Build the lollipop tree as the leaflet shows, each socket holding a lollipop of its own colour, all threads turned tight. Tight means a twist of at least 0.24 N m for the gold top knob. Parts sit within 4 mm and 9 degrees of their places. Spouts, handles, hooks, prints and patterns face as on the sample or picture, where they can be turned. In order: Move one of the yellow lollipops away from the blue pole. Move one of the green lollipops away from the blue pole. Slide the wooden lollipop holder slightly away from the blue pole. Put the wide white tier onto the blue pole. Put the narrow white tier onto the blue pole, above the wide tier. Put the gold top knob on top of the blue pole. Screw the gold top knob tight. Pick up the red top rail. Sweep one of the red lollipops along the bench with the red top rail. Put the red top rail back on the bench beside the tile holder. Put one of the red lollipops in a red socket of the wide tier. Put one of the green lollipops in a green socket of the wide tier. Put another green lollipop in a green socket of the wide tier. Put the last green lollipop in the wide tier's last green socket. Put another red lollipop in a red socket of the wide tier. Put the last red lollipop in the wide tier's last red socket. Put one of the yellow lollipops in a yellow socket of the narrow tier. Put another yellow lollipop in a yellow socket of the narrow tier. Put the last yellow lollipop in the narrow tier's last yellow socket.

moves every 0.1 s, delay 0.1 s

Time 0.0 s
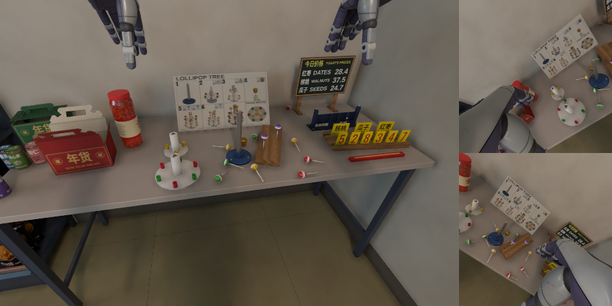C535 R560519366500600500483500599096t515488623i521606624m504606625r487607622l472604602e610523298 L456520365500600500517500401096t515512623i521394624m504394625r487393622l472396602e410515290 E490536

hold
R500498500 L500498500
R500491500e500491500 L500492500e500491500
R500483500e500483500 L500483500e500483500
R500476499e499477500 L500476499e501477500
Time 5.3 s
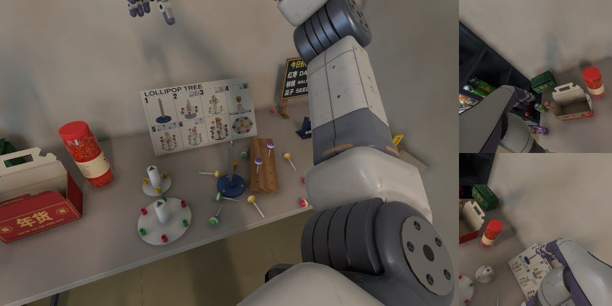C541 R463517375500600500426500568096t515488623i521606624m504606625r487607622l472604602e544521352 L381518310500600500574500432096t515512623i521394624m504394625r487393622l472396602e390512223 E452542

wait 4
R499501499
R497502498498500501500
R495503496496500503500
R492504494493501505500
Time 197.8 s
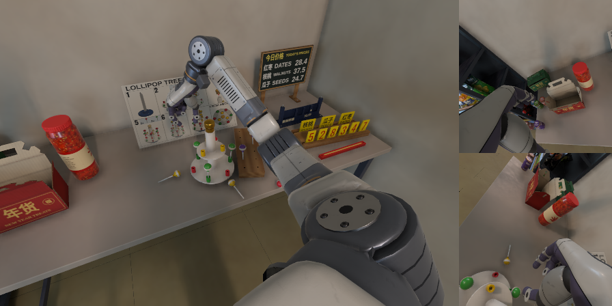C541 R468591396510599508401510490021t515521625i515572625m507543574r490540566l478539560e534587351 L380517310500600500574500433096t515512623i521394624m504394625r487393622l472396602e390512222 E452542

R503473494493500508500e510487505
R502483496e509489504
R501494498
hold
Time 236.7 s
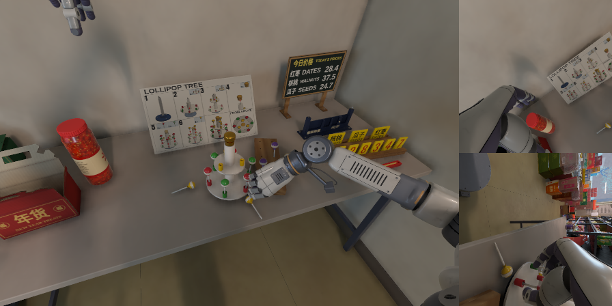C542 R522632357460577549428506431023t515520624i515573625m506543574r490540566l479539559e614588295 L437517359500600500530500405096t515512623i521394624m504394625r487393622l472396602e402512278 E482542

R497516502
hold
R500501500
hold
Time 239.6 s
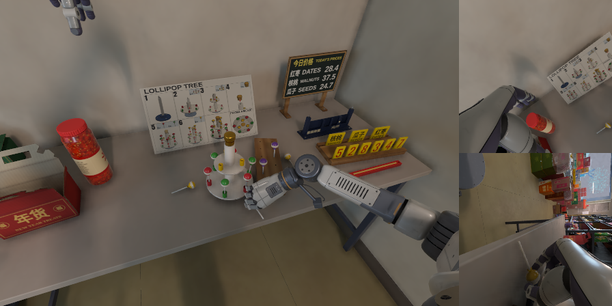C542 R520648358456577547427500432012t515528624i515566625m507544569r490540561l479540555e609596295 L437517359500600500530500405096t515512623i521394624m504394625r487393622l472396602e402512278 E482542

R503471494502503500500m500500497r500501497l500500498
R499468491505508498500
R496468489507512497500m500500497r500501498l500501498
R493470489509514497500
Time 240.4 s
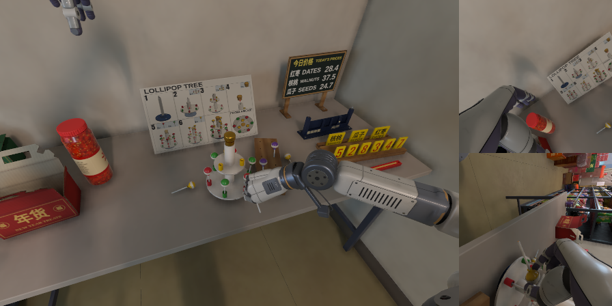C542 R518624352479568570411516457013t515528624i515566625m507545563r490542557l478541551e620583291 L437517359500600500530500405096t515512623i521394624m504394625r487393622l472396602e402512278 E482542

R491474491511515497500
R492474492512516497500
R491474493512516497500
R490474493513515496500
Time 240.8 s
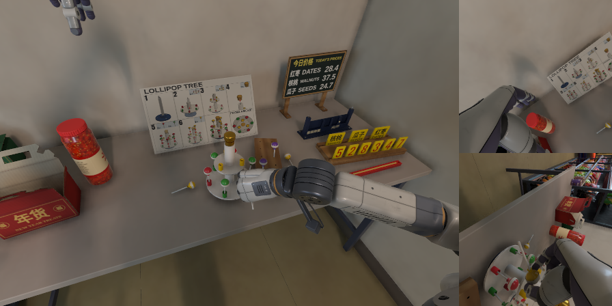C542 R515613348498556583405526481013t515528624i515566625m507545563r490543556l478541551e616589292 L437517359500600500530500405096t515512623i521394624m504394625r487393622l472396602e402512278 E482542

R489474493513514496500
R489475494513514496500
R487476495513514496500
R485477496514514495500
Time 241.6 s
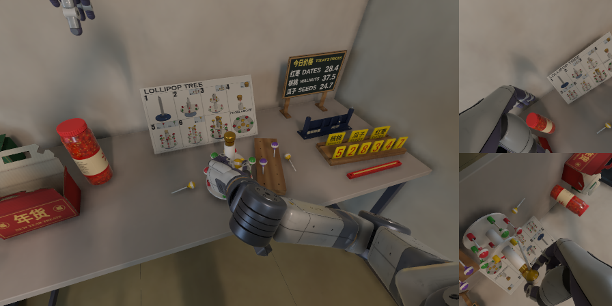C542 R505592345538520591411535529013t515528624i515566625m507545563r490543556l478541551e580610305 L437517359500600500530500405096t515512623i521394624m504394625r487393622l472396602e402512278 E482542

R475497511515511493500e462499512
R476500515515510493500
R480502518515510493500
R484503520515509493500
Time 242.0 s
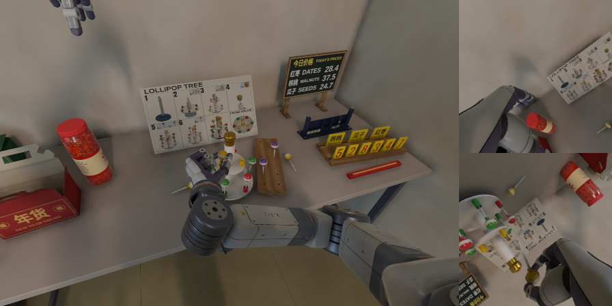C542 R495591350552497585421535550013t515528624i515566625m507545563r490543556l478541551e564610310 L437517359500600500531500405096t515512623i521394624m504394625r487393622l472396602e402512278 E482542

R489503522516508492500e485503499
R494503523515507491500e491504497
R498504524515507490500
R502503524515507490500
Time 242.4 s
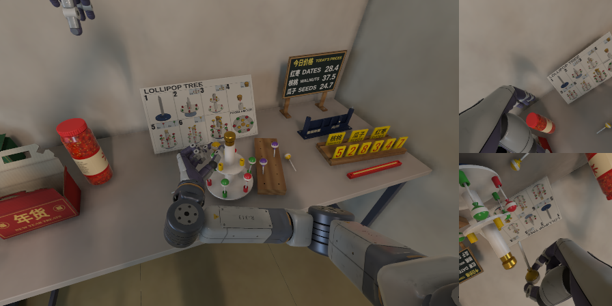C542 R492591359560472575432531567013t515528624i515566625m507545563r490543556l478541551e557611311 L437517359500600500530500405096t515512623i521394624m504394625r487393622l472396602e402512278 E482542

R504507524513506491500
R504512524511504492500
R504517519508502494500
R502518510504501497500
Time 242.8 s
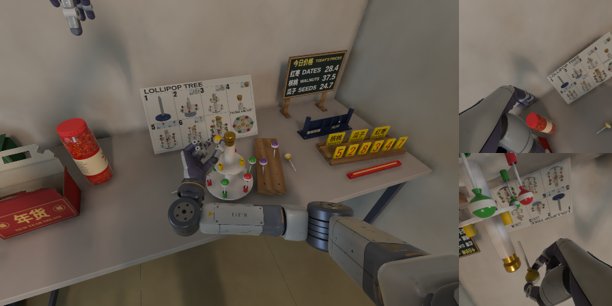C542 R493593369561452562442526577013t515528624i515566625m507545563r490543556l478541551e556609313 L437517359500600500530500405096t515512623i521394624m504394625r487393622l472396602e402512278 E482542

R500515502
hold
R500502499
hold
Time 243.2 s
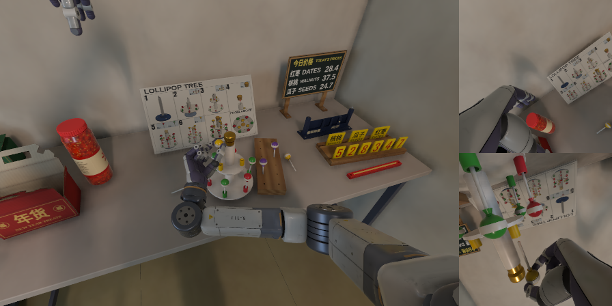C542 R493598370561449561442525578013t515528624i515566625m507545563r490543556l478541551e556610312 L437517359500600500530500405096t515512623i521394624m504394625r487393622l472396602e402512278 E482542

hold
R502502500500500501500
R502504500501500502500
R502507500
R500509500
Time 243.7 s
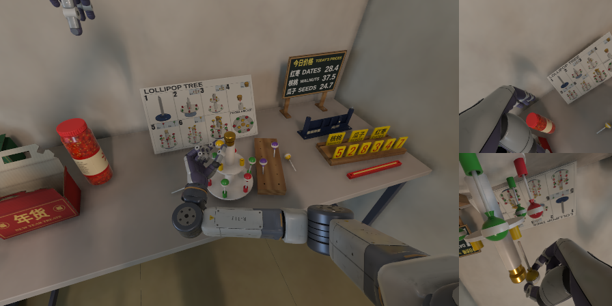C542 R494599370561450561442524578013t515528624i515566625m507545563r490543556l478541551e557610311 L437517359500600500530500405096t515512623i521394624m504394625r487393622l472396602e402512278 E482542

R500510501
R500511500
R500510500
R500508500501500501500
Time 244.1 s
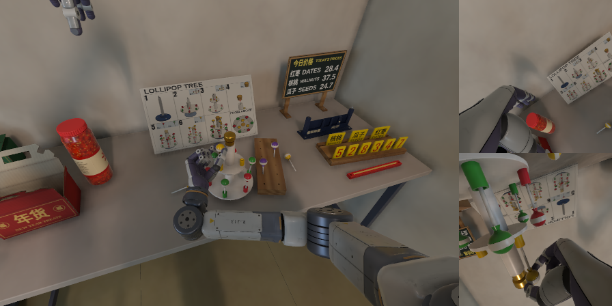C542 R494603370562450561442523578013t515528624i515566625m507545563r490543556l478541551e557611310 L437517359500600500530500405096t515512623i521394624m504394625r487393622l472396602e402512278 E482542

R502505500500500504500
R504503500499500508500
R504501500500500507500
hold
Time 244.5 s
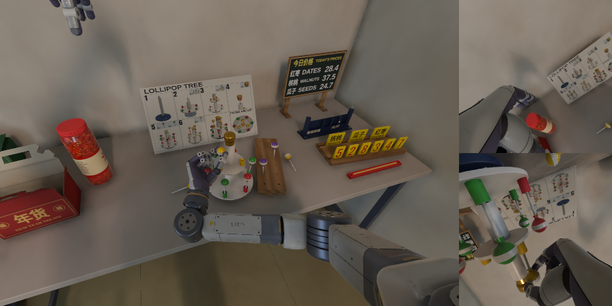C542 R495606370564454561441520578013t515528624i515566625m507545563r490543556l478541551e556613309 L437517359500600500530500405096t515512623i521394624m504394625r487393622l472396602e402512278 E482542

R500500500500500500500
Rt500506499
Rt500503499i500496499m500500501r500500501l500500501
Rt500502500i500497500
R500501500t500501500i500499500
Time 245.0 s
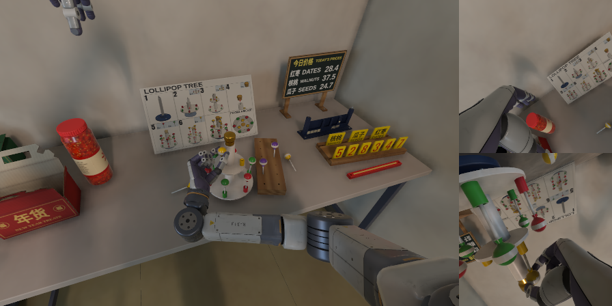C542 R495606370566455561440518578013t514527624i515567625m507545564r490543557l478541552e556613309 L437517359500600500530500405096t515512623i521394624m504394625r487393622l472396602e402512278 E482542

R499501499t500499500i500501500m500500499r500500499l500500499
Rt500497500i500503500
R498501498t500495500i500505500
R494504494499500501500m500500501r500500501l501500501e494500500
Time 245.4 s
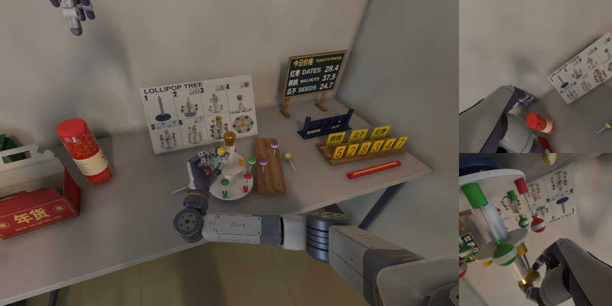C542 R495606370566455561440518578017t514525624i515569625m507545563r490542556l478541551e556613309 L437517359500600500530500405096t515512623i521394624m504394625r487393622l472396602e402512278 E482542

R489507490497500503500m500499506r500498503l501499504
R487507491493499508500t500498500m500498507r500498506l500499503
R487507493489498513500t501498500m500499507r500500504l501498505
R487507495487497515500m500500505r500500503
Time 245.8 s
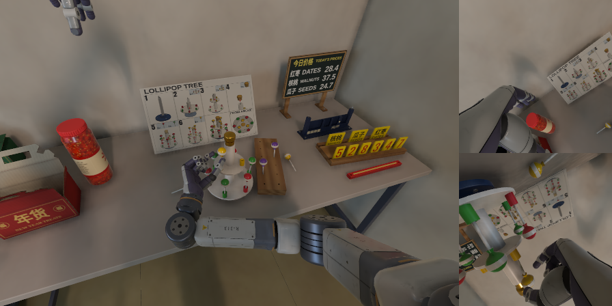C542 R491609367568465564438519576021t514521624i515573625m507543569r490540561l478540554e553614308 L437517359500600500530500405096t515512623i521394624m504394625r487393622l472396602e402512278 E482542

R487508497486497514500m500501504r500500502l501499504
R487508499486497514500r500500502l500500502
R486509500486497514500r500500502
R486510500487497515500r500500502l500500501
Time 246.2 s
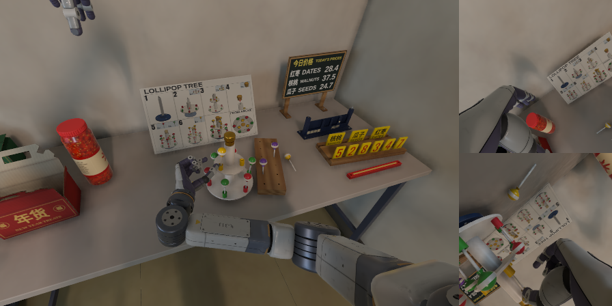C542 R485614366570493571431520570023t515520624i515573626m507544574r490541564l479539559e548616305 L437517359500600500530500405096t515512623i521394624m504394625r487393622l472396602e402512278 E482542

R486510501487497515500
R486510502487496514500r500499501
R486511503486496514500
R486511504486496514500e496500499
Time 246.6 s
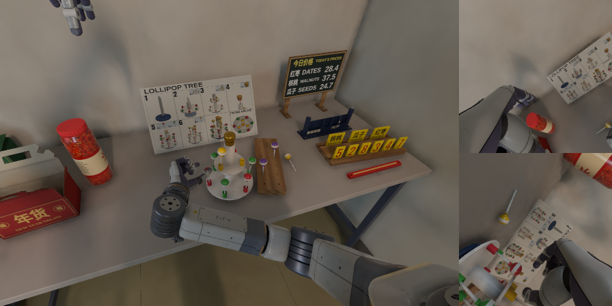C542 R479619367565520573424517563023t515520624i515573626m507544574r490540566l479539559e545618302 L437517359500600500530500405096t515512623i521394624m504394625r487393622l472396602e402512278 E482542

R485512504487496514500
R485512505487496514500
R485514505487495514500
R486513505487495515500
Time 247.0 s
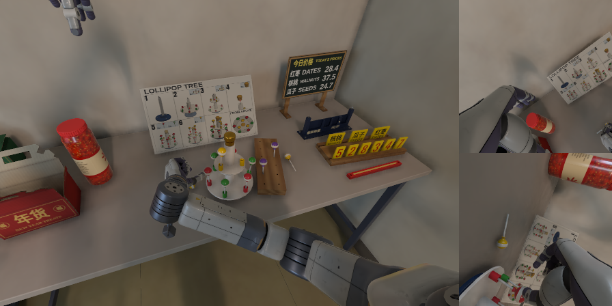C542 R473625368554547570418512556023t515520624i515573626m507544574r490540566l479539559e543619301 L437517359500600500530500405096t515512623i521394624m504394625r487393622l472396602e402512278 E482542

R487515505487495515500
R488516506487495514500
R489519507487495513500
R494521508490496511500
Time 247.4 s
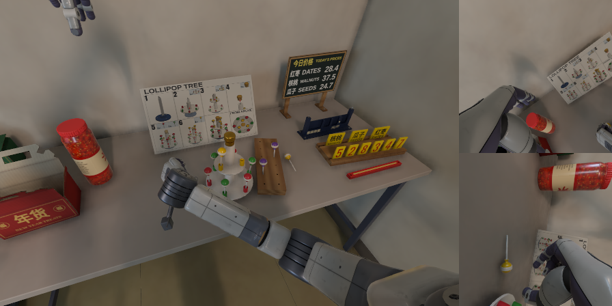C542 R466632370537569562412504548023t515520624i515573626m507544574r490540566l479539559e543619300 L437517359500600500530500405096t515512623i521394624m504394625r487393622l472396602e402512278 E482542

R500522508494498507500
R502514505498499503500
hold
hold
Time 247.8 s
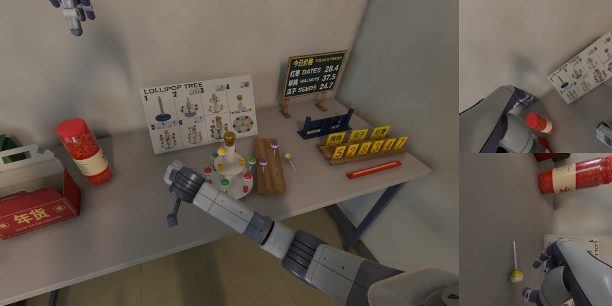C542 R465640373529576558411500545023t515520624i515573626m507544574r490540566l479539559e544620299 L437517359500600500530500405096t515512623i521394624m504394625r487393622l472396602e402512278 E482542

hold
R502509503
R503518506
R503521507
R503518506
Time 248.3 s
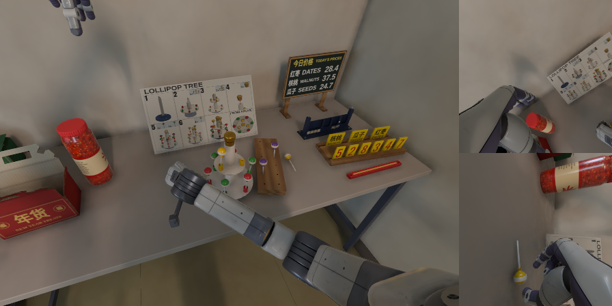C542 R466643374529576558411500545023t515520624i515573626m507544574r490540566l479539559e545621299 L437517359500600500530500405096t515512623i521394624m504394625r487393622l472396602e402512278 E482542

R502514504
R502510503
hold
hold
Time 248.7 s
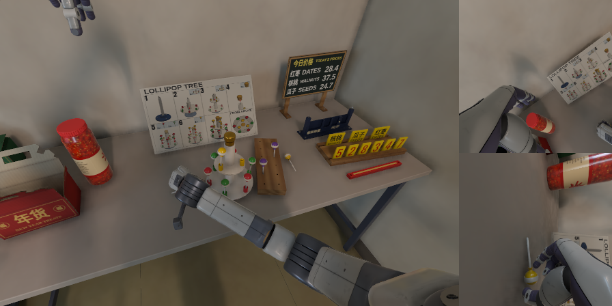C542 R467649376529576558411500545023t515520624i515573626m507544574r490540566l479539559e546621298 L437517359500600500530500405096t515512623i521394624m504394625r487393622l472396602e402512278 E482542

hold
R500500500t500505500i500494500
hold
Ri500494500
Rt500504500i500494500
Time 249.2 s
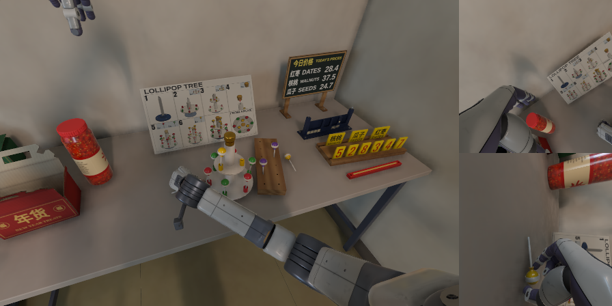C542 R467650376529576558411500545017t515524624i515569626m507544574r490540566l479539559e546621298 L437517359500600500530500405096t515512623i521394624m504394625r487393622l472396602e402512278 E482542

Ri501494500
Rt500504500i501494500
Rt500503500i500496499
Rt501507498i501492497m500500497r500501498l500501498
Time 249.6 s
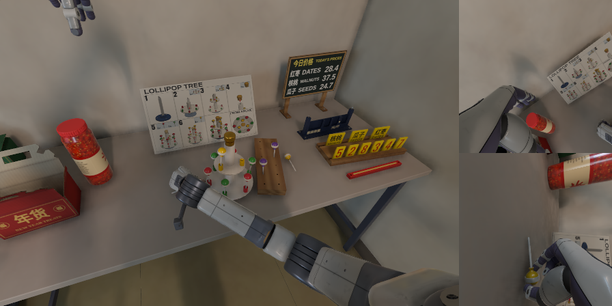C542 R467650376529576558411500545013t515526625i515564626m507544574r490540566l479539559e546621298 L437517359500600500530500405096t515512623i521394624m504394625r487393622l472396602e402512278 E482542

R500499500t501509498i501491497r500500497l501500497
R499490499t501511497i502490497m500500497r500500497l501501497
R499478498500500499500m500500497r500500497l501501497
R499468499499502493500m500500497r500500497
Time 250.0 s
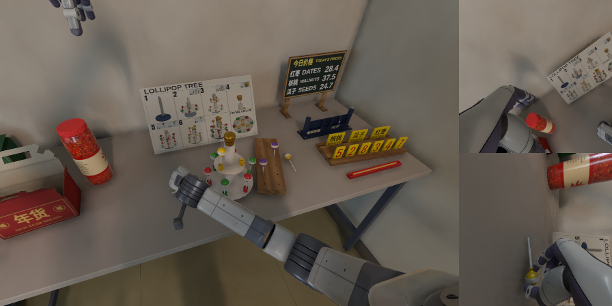C542 R467648376529576558411500545012t515527624i515563625m507544571r490540563l479539557e546621298 L437517359500600500530500405096t515512623i521394624m504394625r487393622l472396602e402512278 E482542

R499463499499505487500t501509498m500500497r500500497l500500498
R498461500500506484500
R499461501500506482500m500500497r500501497l500500498
R500461501500506481500
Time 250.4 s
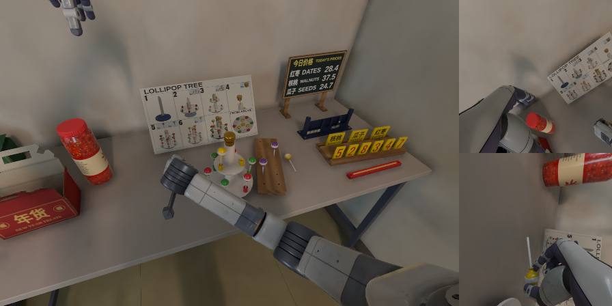C542 R467634375543571555414513550011t515527624i516563625m507544568r490540560l479540554e539616304 L437517359500600500530500405096t515512623i521394624m504394625r487393622l472396602e402512278 E482542

R501463501500506481500m500500497l500501498
R501463502500506481500m500500497r499501498e475468520
R501464502501506481500e480462524
R503465503501506481500e484458525
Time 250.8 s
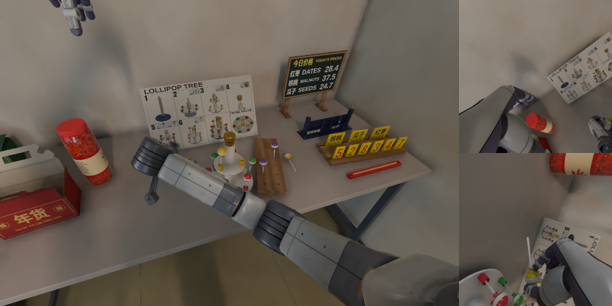C542 R468618376565557551425535556011t515527624i516563625m507544564r490541557l478541552e527605312 L437517359500600500530500405096t515512623i521394624m504394625r487393622l472396602e402512278 E482542

R505467503501506482500m500501500r500502499l500501499e486457523
R507467504501506482500e488456520
R509470505502506482500e490459516
R513473507502506482500e493463513
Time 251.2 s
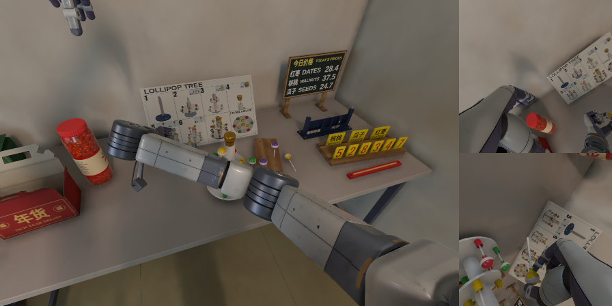C542 R471602377582536545442552563012t515527624i516563625m507545563r490543556l478542551e522587321 L437517359500600500530500405096t515512623i521394624m504394625r487393622l472396602e402512278 E482542

R517477508502505481500e497466512
R522484511502505481500e502474509
R526491512502505482500e505473510
R527499512502505482500e506472509
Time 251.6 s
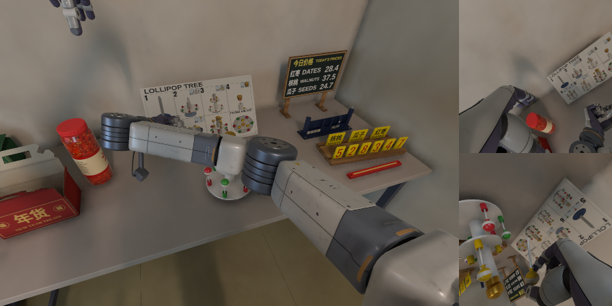C542 R478592380591510539464563568012t515527624i516563625m507545563r490543555l478542551e520573326 L437517359500600500530500405096t515512623i521394624m504394625r487393622l472396602e402512278 E482542

R528501512502505481500e504475507
R527503512502505482500e501482504
R526504512503504482500e501490502
R523509510503503483500e500502500
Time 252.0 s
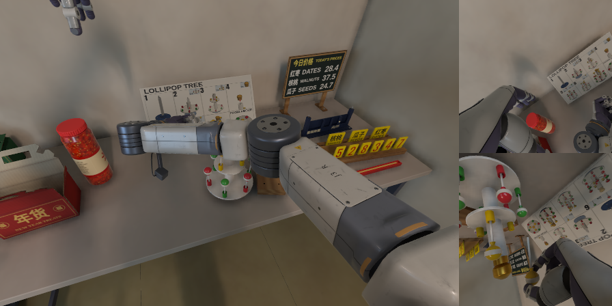C542 R490590384593484532486568572012t515527624i516563625m507545563r490543555l478542551e522563329 L437517359500600500531500405096t515512623i521394624m504394625r487393622l472396602e402512278 E482542

R518516508502503485500e496512497
R510520504501502490500
R503518501
R500512500
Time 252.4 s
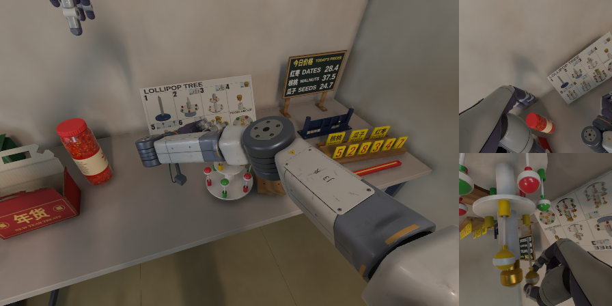C542 R497595388589464527504567575012t515527624i516563625m507545563r490543555l478542551e521566328 L437517359500600500531500405096t515512623i521394624m504394625r487393622l472396602e402512278 E482542

hold
hold
Rt502510498i500491498
R500501500501500500500
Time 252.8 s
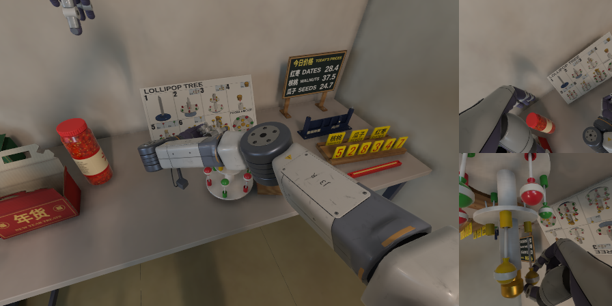C542 R497598388589463527504567575012t515527624i516563625m507545563r490543555l478542551e520568327 L437517359500600500530500405096t515512623i521394624m504394625r487393622l472396602e402512278 E482542

R499503500502500501500
R499506500502500501500
R500507500501500501500e499509498
R500507500e501511497
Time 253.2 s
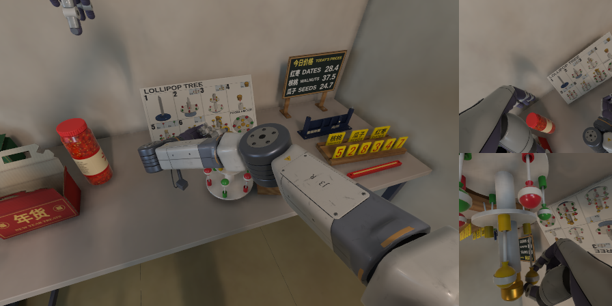C542 R497599388589464527504565576011t517528624i515564626m507545563r490543555l478542551e520569327 L437517359500600500530500405096t515512623i521394624m504394625r487393622l472396602e402512278 E482542

R500506501e501510497
R500506500e500508498
R500505500
R500504500500500500500
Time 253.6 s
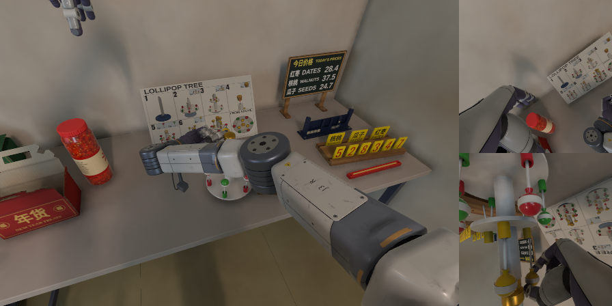C542 R497601388589464526504565576012t515526625i515562626m507545563r490543555l478542551e520573326 L437517359500600500531500405096t515512623i521394624m504394625r487393622l472396602e402512279 E482542

hold
hold
R500496501
R500490501
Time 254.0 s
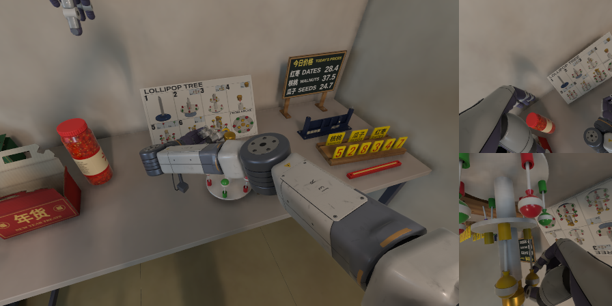C542 R497602388589464526504564577013t515525625i515561626m507545563r490543555l478542551e520573326 L437517359500600500530500405096t515512623i521394624m504394625r487393622l472396602e402512279 E482542

R500490501
hold
hold
hold
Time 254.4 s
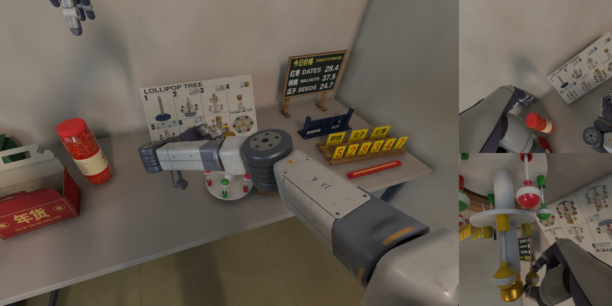C542 R497599388589464527504565576012t516526625i515562626m507545563r490543555l478542551e521571327 L437517359500600500530500405096t515512623i521394624m504394625r487393622l472396602e402512278 E482542

R500501500492500500500
R500503499485500500500
R501505499488500500500
R500507500
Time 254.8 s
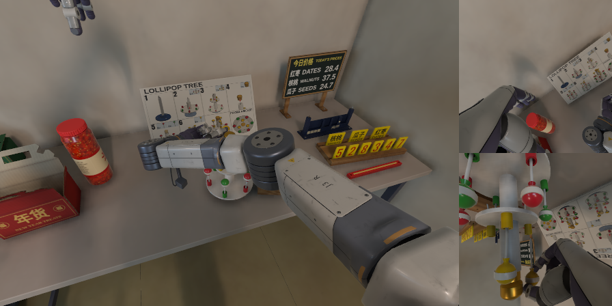C542 R497599388589467530504572569012t516526625i515562626m507545563r490543555l478542551e522571327 L437517359500600500530500405096t515512623i521394624m504394625r487393622l472396602e402512278 E482542

R500507500
R499506500
R500504500
hold
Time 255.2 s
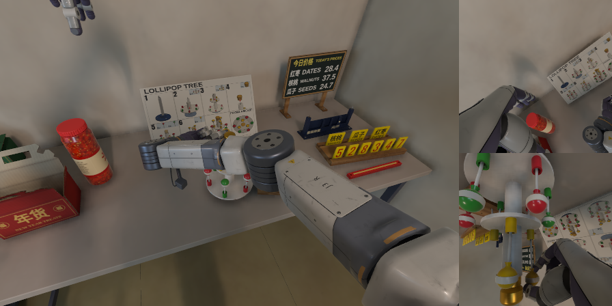C542 R497602388589468532504575566012t516526625i515562626m507545563r490543555l478542551e521572327 L437517359500600500530500405096t515512623i521394624m504394625r487393622l472396602e402512278 E482542

hold
hold
R500505500
R500509500500500499500
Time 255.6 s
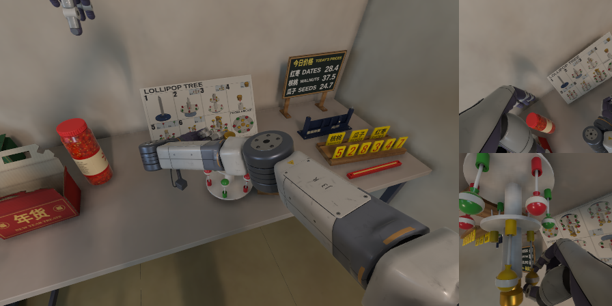C542 R497603388589468531504575566012t516526625i515562626m507545563r490543555l478542551e521572327 L437517359500600500530500405096t515512623i521394624m504394625r487393622l472396602e402512278 E482542

R498510501498500496500
R496508502496500493500e487511491
R496504502497500494500t500510498e490509492
hold
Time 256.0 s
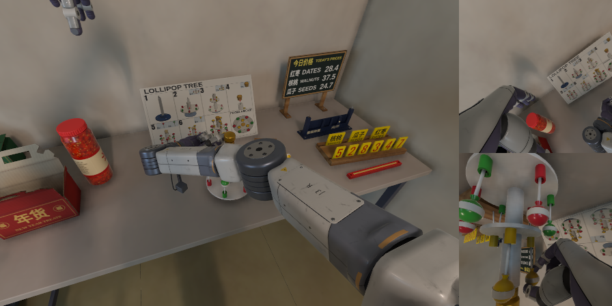C542 R496606388587463532509577563012t516526625i515562626m507545563r490543555l478542551e518575324 L437517359500600500531500405096t515512623i521394624m504394625r487393622l472396602e402512278 E482542

R500500500
hold
hold
hold
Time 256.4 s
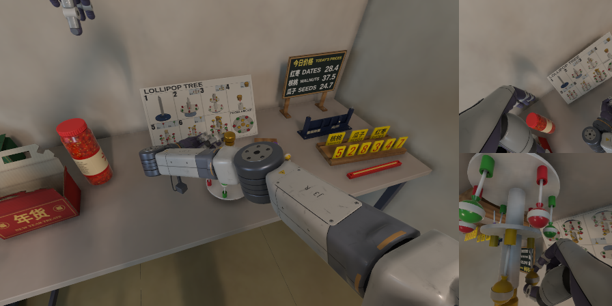C542 R496606388587462533510577563012t515527625i515562626m507545563r490543555l478542551e517576323 L437517359500600500530500405096t515512623i521394624m504394625r487393622l472396602e402512278 E482542

R499500500t501505499i501496499
Rt500499500i500499500
R498501500t500498500i500502500e498505497
R497502499t500496500i500504500e498507496
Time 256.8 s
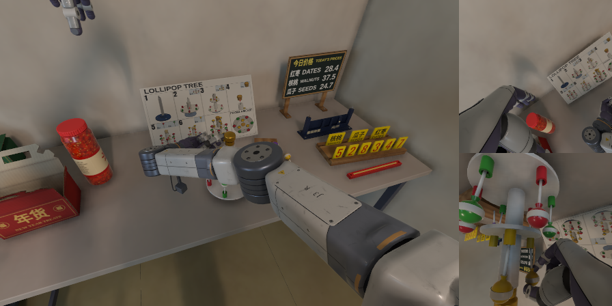C542 R496606388587462532510577563014t515525625i515563626m507545563r490543555l478542551e517576323 L437517359500600500530500405096t515512623i521394624m504394625r487393622l472396602e402512278 E482542

R491505496t500491499i500512499m500500502r500499502l500499501
R486506496t500494500i500509500m500501504r500496504l501497503
R486503504500500502500t500499500i500505500m499500506r500499505l500499504
R491500515500500503500m499500506r500499503l500499503
